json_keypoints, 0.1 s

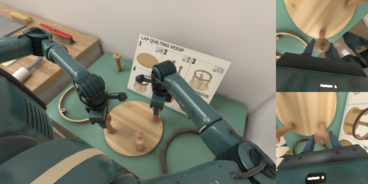R 437 -183 128, 0 0 -100, 98 22 0, 47. L 280 -26 127, 0 1 -100, -87 -49 0, 47. Base. Camera 121 -280 658, 52 31 -80, 50 -86 -1
{"right": {"points": [437.1, -183.6, 247.8, 404.2, -190.8, 127.8, 469.4, -176.1, 127.7]}, "left": {"points": [280.4, -26.7, 247.4, 251.2, -42.4, 127.4, 309.4, -9.6, 127.5]}, "base": [0.0, 0.0, 0.000]}

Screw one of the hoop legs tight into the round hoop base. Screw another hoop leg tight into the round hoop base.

{"right": {"points": [436.7, -183.5, 247.8, 405.2, -174.8, 127.9, 467.7, -191.9, 127.7]}, "left": {"points": [280.7, -28.1, 248.4, 248.5, -28.8, 128.4, 313.4, -27.1, 128.5]}, "base": [0.0, -0.1, 0.000]}
